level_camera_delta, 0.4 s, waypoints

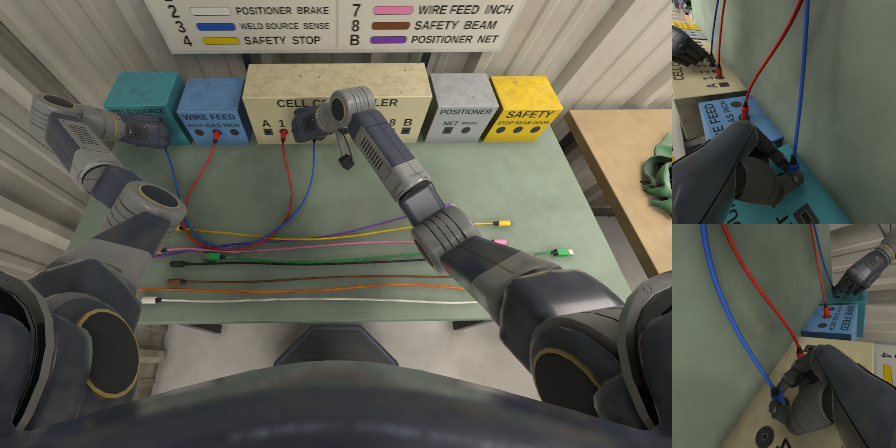R -58 563 551, 9 77 63, -98 17 -6, 3, tips 18 35 124, 18 61 125, 6 45 63, -11 43 56, -22 42 51. L -471 569 544, -24 71 67, -95 -29 -3, 0, tips 26 -38 124, 16 -58 127, 7 -45 63, -10 -43 56, -22 -42 51. Base. Head 0 63. Camera 621, 0 89 45, 100 0 0

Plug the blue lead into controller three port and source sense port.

R500501501500500500505t499495500i500503500m500500501r500500501l501499501 L501501485500500500500t489486495i503519493m500500500r501500500l500500500 B500500500
